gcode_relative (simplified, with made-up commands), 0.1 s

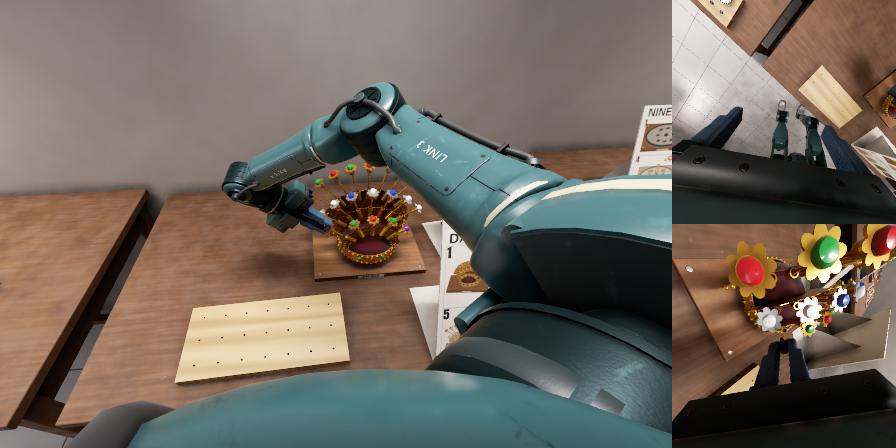R 482 -291 169, -38 -65 -66, -32 -57 75, 14. L 450 201 484, 0 0 -100, 0 -100 0, 110. Base. Head -36 46. Camera 95 -47 641, 57 -41 -72, -58 -81 0

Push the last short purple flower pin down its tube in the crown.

T1 G91 G1 X0.2 Y-1.3 Z-1.1 A-0.8 B0.2 C0.3 S0.0
